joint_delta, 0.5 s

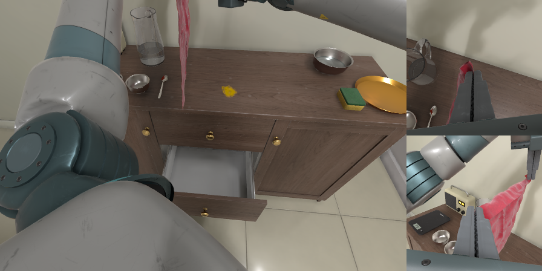R joints 101 -14 -79 91 -126 29 53, 425 478 1212, 7 97 -21, 99 -9 -10, 2. L joints 110 59 -67 58 56 -107 -124, 644 740 1204, 31 35 -88, 91 -38 17, 1. Torso joints 621. Camera 105 61 1340, 41 47 -78, 75 -66 0

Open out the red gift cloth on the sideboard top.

R506495497489520486485498 L504500496500496499481499
